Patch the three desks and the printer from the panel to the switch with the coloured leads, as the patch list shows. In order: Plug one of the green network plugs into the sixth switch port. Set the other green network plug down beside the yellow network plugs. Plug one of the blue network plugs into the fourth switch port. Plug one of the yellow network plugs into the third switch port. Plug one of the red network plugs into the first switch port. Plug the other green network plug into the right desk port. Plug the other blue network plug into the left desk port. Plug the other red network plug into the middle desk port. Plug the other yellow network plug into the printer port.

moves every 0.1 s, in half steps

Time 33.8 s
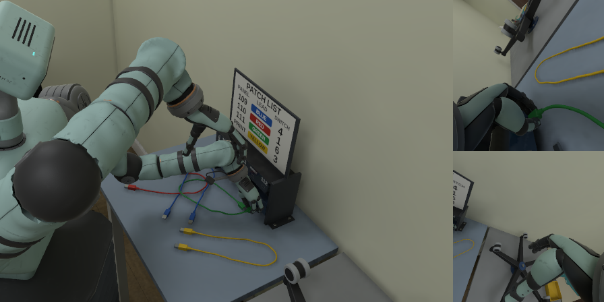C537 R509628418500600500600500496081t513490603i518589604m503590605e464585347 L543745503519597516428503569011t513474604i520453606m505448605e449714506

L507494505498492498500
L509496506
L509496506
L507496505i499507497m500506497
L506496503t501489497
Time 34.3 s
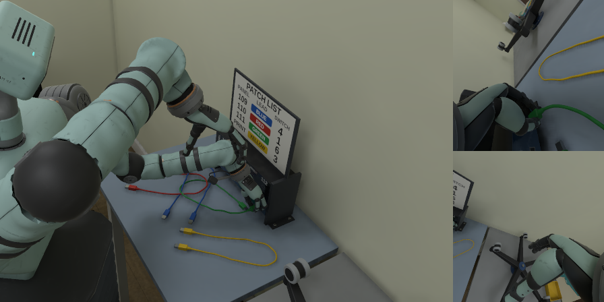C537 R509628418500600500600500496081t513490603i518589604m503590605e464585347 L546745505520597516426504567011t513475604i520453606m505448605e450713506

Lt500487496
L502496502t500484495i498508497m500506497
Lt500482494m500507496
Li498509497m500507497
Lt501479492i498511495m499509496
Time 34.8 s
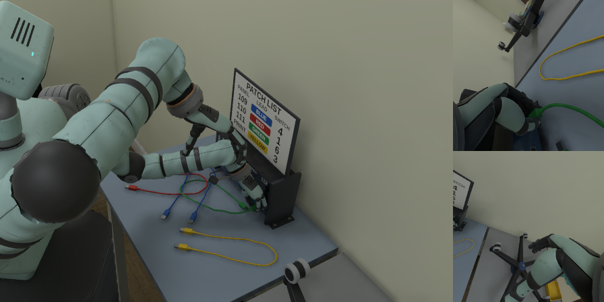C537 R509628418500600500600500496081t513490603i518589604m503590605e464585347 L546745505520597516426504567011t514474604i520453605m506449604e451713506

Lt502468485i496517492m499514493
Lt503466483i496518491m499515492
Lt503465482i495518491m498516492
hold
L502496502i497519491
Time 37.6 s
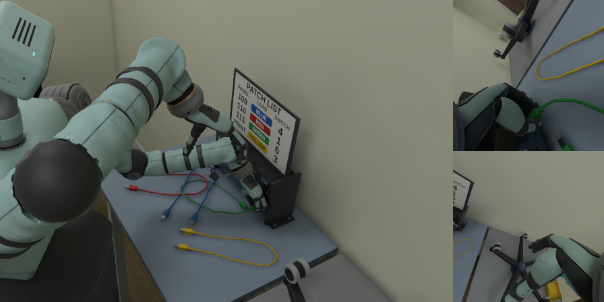C537 R509628418500600500600500496081t513490603i518589604m503590605e464585347 L546745506522596515434503575017t514477604i521449606m505445605e452711508

L490498496504526501500t500501500m500500499
L491498494504526499500m500502500
L493498495504524499500m500503500
L493498495502520500500i500500499
L494496497502512500500
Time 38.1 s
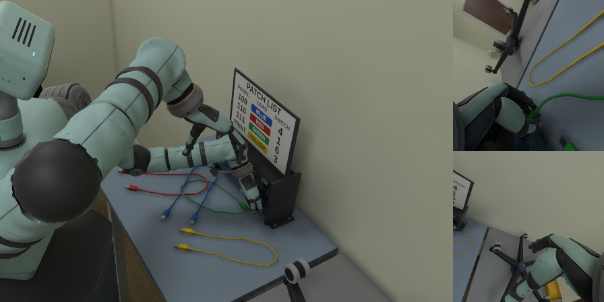C537 R509628418500600500600500496081t513490603i518589604m503590605e464585347 L545745504525596513454500589017t514478604i520449606m505447604e454709511

Lt500499500i500497500m500500501
Lt499499500i500497500m500499500
Lt499498500m500499500
Lt499497500i500504500m500502500
Lt500495500i500505500m500504501
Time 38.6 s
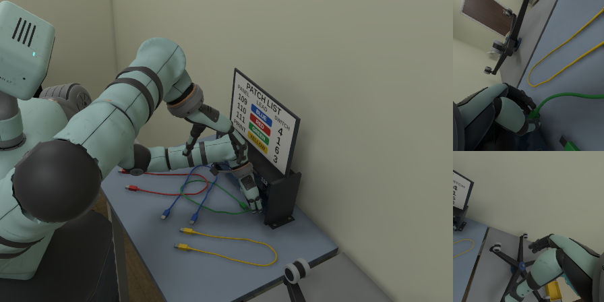C537 R509628418500600500600500496081t513490603i518589604m503590605e464585347 L545745505526596513455500589015t513475604i521448606m505447605e454709511

Li499506500
Lt500496500i499506500m500505500
Lt500494498i499504498m500503498
Lt502479492i498510496m499510495
Lt504467483i497516492m499515491
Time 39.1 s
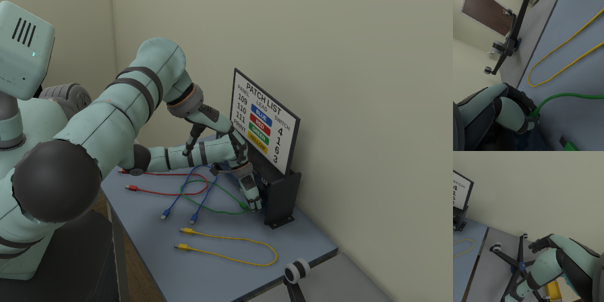C537 R509628418500600500600500496081t513490603i518589604m503590605e464585347 L545745504526596513455500589008t513472604i520452605m505450605e454709511

Lt505465480i496517491m499517490
Lt505466481i496518492m498518490
Lt505465480
Lm498518490
L502496502i497519491
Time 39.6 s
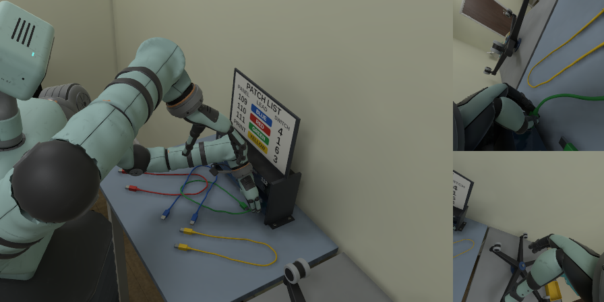C537 R508628418500600500600500496081t513490603i518589604m503590605e464585347 L544745504525596513455500589007t512471604i517452605m506450605e454709511

L505498507
L507498509
L507496509
L509496510
L510498512
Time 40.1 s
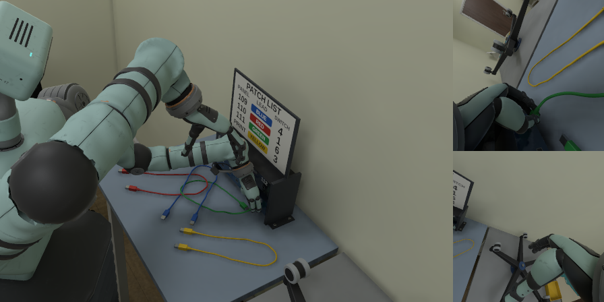C537 R508627417500600500600500496081t513490603i518589604m503590605e464585347 L545745505525596513455500589007t514471604i521452605m507450605e455709511

L510498514
L508500512
hold
hold
hold
hold
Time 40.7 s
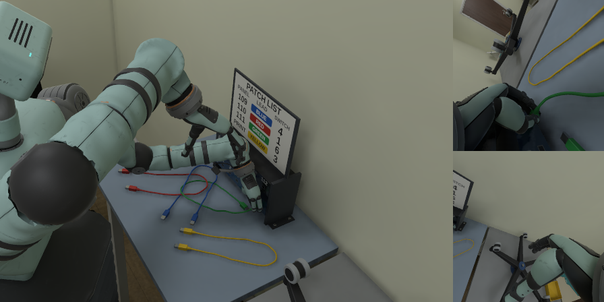C537 R508628417500600500600500496081t513490603i518589604m503590605e464585347 L546745506525596513455500589007t514470604i521452605m507450605e456708511

L501496504t501481493i497510497m498510496
L498496502t500501500i500501500m500501500
L498496500i500499500m500499500
L498494502t500501499i500498499m500499499
L494482499t500501499i500498499m500498499
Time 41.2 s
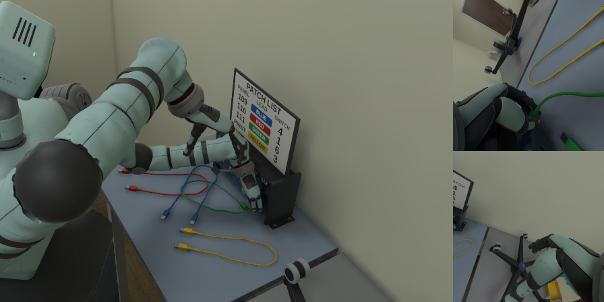C537 R509628418500600500600500496081t513490603i518589604m503590605e464585347 L546744506525596513455500589012t514473604i522449606m507447606e455708511

L487468496t500502500i500498500m500498500
L471460503505498495500t500508501i500491500m500493500
L459462515512498488500t499509501i499490500m499492500e456518511
L455474529517498485500m498494500
L455490539519496483500i498497500
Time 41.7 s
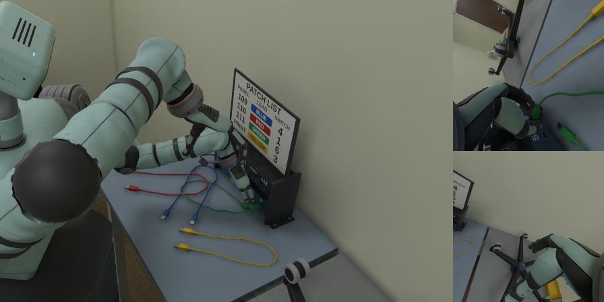C537 R508628418500600500600500496081t513490603i518589604m503590605e464585347 L537737510534591523453495588029t513481604i521439605m506439605e446712515

L460504544519496481500
L465514543521498481500
L473524542523498482500
L481532539521498483500
L488538535519498485500
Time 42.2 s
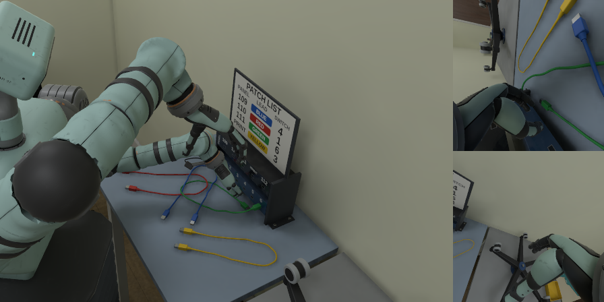C537 R509628418500600500600500496081t513490603i518589604m503590605e464585347 L530743523548578540449487585030t513482604i520439605m505439605e430716515

L493538531518498487500e479512480
L496528522516498490500
L498516512509500493500
L497506504505500497500
hold
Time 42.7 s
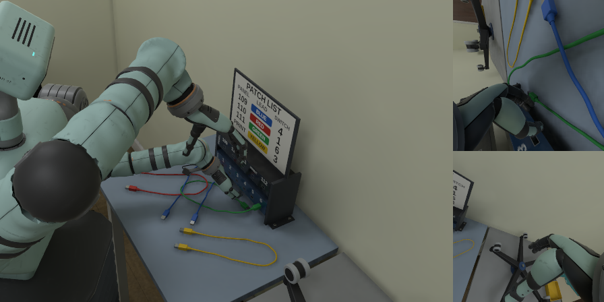C537 R509628418500600500600500496081t513490603i518589604m503590605e464585347 L530749528552571548448482583030t513482604i520439605m505439605e427718512

hold
hold
L505504507501500496500
L512510514503502492500
L514514514505502493500
L513518510505502493500
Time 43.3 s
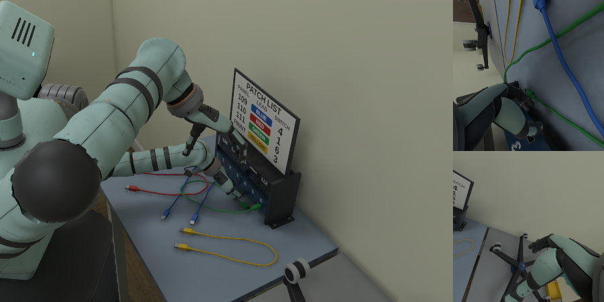C537 R509628418500600500600500496081t513490603i518589604m503590605e464585347 L533752530555568548448483584030t513482604i520439605m505439605e428717512

L509516508
L506510503
L502504500
L498500498
L493498495
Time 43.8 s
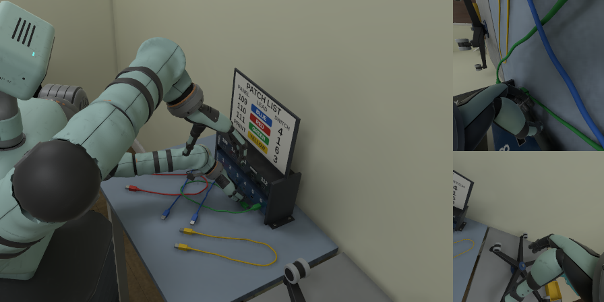C537 R509628418500600500600500496081t513490603i518589604m503590605e464585347 L534755532557566549448483584030t513482604i520440605m505439605e429717512

L487498490
L480496485
L475496480500498502500
L473498477
L473496479498500502500i501499500
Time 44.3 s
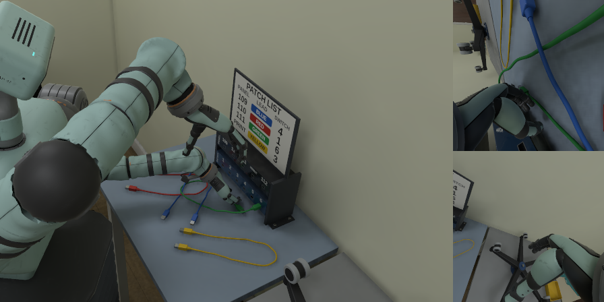C537 R509628418500600500600500496081t513490603i518589604m503590605e464585347 L529755528556567549447483583030t513482604i520440605m505439605e424719510

L473496479e478508484
L475498480500500502500
L478498484500500502500
L484498487
L491498492
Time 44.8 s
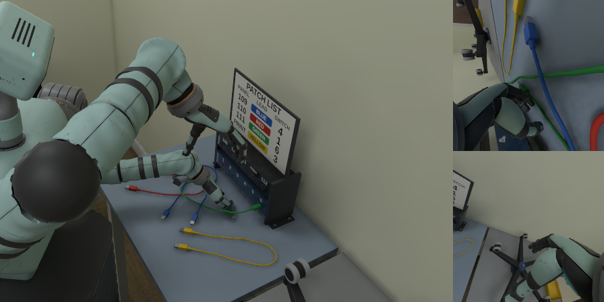C537 R509628418500600500600500496081t513490603i518589604m503590605e464585347 L523755523555568548448483583030t513482604i520439605m505439605e418720507

hold
hold
L506492503500500502500
L511486506499498504500
L513466504494492509500
